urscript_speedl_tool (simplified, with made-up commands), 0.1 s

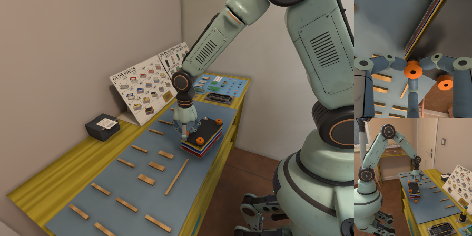R 14 477 552, -1 100 0, 79 0 -61, 24, tips 0 -20 131, 18 10 132, -17 10 132. Base. Camera 575, -3 58 82, 100 5 0

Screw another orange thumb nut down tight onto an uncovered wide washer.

speedl(in_tool([0.000, 0.000, 0.006, 0.00, 0.00, 0.00]), a=5)
rq_move(239)
set_thumb([0.000, 0.000, 0.000])
set_index([0.000, 0.000, 0.000])
set_middle([0.000, 0.000, 0.000])
set_base([0.000, 0.000, 0.00])
